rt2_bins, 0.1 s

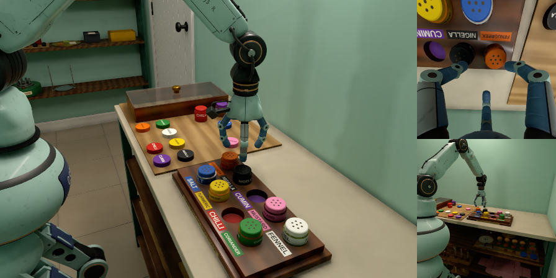R 501 -163 93, 1 -1 -100, 47 88 0, 76, tips 0 -46 146, 39 23 147, -40 23 146. Base. Camera 136 -768 494, 36 81 -47, 91 -40 0

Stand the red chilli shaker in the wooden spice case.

0 130 147 128 128 128 129 119 128 128 128 128 128 128 128 128 128 128 128 128
